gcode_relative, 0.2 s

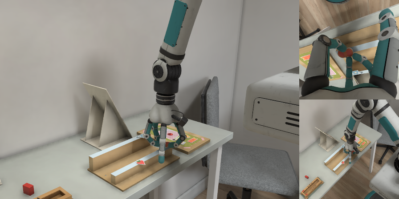R 515 -19 50, 0 0 -100, 95 31 0, 23, tips 0 -24 132, 98 -32 140, 10 14 132, -10 15 132, -98 -32 140. Base. Camera -10 630 451, 65 -71 -28, -74 -68 2

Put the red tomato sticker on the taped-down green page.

G91 G1 X-0.7 Y0.2 Z4.3 A0.0 B0.0 C0.0 S8.6
